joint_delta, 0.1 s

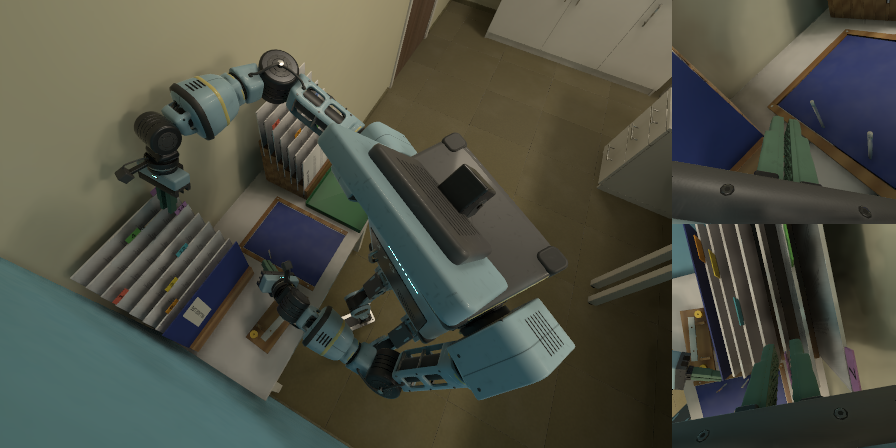R joints -36 124 52 85 115 -70 -15, 546 -393 393, 29 17 -94, 58 -82 3, 13. L joints 40 -7 -58 82 50 -44 108, 369 -259 120, 11 -89 -44, -80 19 -57, 4. Torso joints 496. Base. Camera 396 170 1126, -26 -41 -87, -90 44 6

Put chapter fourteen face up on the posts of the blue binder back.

R472523498492495535508500 L501498500498500500499503 B500500500
